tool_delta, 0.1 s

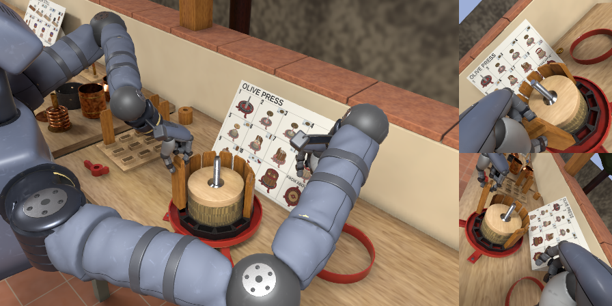R 186 512 659, 0 100 0, -27 0 96, 49, tips 15 3 125, 15 90 125, 6 44 75, -10 40 66, -22 39 60. L -100 590 815, 1 100 2, -80 2 -60, 7, tips 15 -30 124, 16 -58 125, 7 -45 62, -10 -43 56, -22 -42 51. Base. Camera 833, 2 56 83, 100 -4 0

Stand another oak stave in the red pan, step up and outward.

R500501499t500500500i500500500m500500500r500500500l501500499 L536493516500501485493t501488497i502512496m500500500r500500500l501501501 B500500500
